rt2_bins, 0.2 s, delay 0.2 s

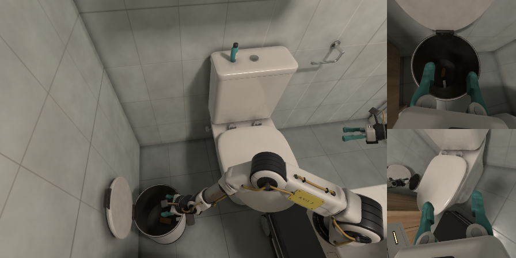R 381 -73 652, 40 70 -59, 65 -67 -35, 72. L 251 723 453, 23 67 -71, 94 -33 0, 60. Camera 13 636 1357, 57 -8 -82, -14 -99 0

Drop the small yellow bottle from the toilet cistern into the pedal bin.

0 128 128 128 128 128 128 0 127 126 132 128 128 128 41
